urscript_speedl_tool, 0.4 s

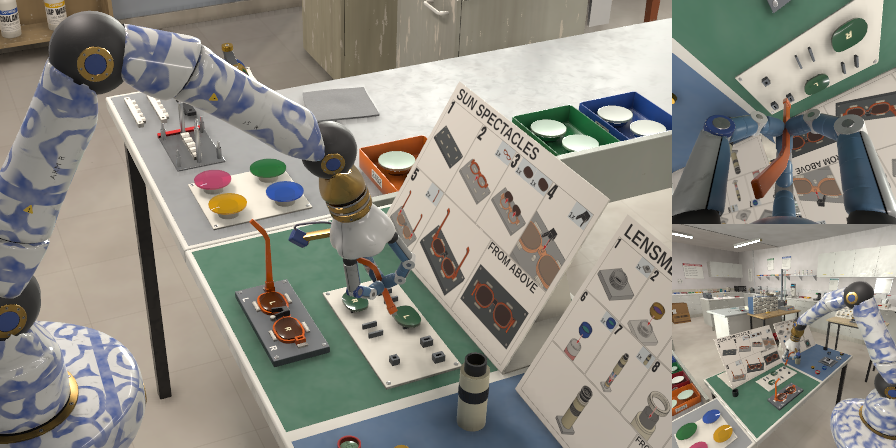R 59 901 1232, 30 95 10, 57 -26 78, 2, tips 0 -8 133, 9 5 133, -7 4 132. Base. Camera 1033, -1 54 84, 100 1 0

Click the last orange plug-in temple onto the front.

speedl(in_tool([0.151, -0.080, -0.027, 0.34, 0.25, 0.00]), a=5)
rq_move(213)
set_thumb([0.000, 0.000, 0.000])
set_index([0.000, 0.000, 0.000])
set_middle([0.000, 0.000, 0.000])
set_base([0.000, 0.000, 0.000])
